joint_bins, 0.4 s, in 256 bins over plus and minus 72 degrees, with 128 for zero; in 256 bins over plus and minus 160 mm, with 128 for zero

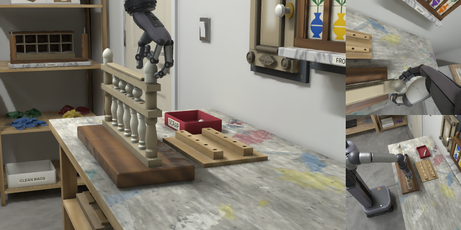R joints 154 35 2 88 -53 -57 62, 506 -353 241, -20 25 -95, 58 -75 -32, 37, tips 13 14 105, 20 64 105, 5 64 105, -8 34 55. Torso joints 827. Base. Camera 162 -1399 364, 35 92 -20, 94 -35 0

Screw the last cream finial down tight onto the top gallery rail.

118 152 155 117 132 118 27 117 128 128 128 128 128 128 128 128 128 128 128 128 128 128 128 128
